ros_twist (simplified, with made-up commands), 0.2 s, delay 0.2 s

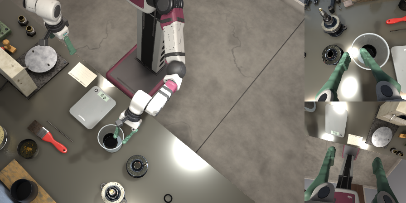R 527 17 1249, 0 0 -100, 0 -100 0, 100. L 623 412 1038, 65 4 -76, 14 -99 7, 28. Camera 849 693 2321, -32 -21 -92, -65 76 5

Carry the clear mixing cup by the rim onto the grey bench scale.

right_twist: {linear: {x: 0.000, y: 0.000, z: 0.000}, angular: {x: 0.00, y: 0.00, z: 0.00}}
right_gripper: {position: 0.100}
left_twist: {linear: {x: 0.004, y: 0.011, z: 0.000}, angular: {x: 0.00, y: 0.01, z: 0.03}}
left_gripper: {position: 0.028}
